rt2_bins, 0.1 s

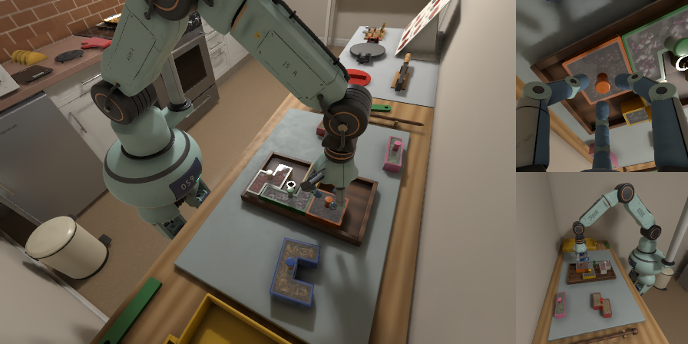R 556 47 102, -1 1 -100, -58 81 1, 37, tips 0 -26 146, 23 13 147, -23 13 147. Base. Camera 611 -338 609, -38 56 -74, 88 47 -10

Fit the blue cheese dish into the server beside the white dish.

0 127 118 131 128 128 128 189 128 128 128 128 128 128 128 128 128 128 128 128
